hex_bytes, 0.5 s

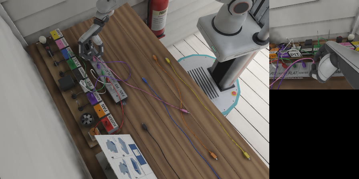R -235 1066 745, 19 75 -63, -96 1 -29, 4, tips 23 48 154, 26 82 157, 9 64 89, -15 61 79, -32 60 72. Base. Camera 1119, 0 89 46, 100 0 0

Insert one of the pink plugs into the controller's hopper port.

8407F87D47E78067F1F118108057FF7FC8167F28007F38828037D18A68007D986E800800800
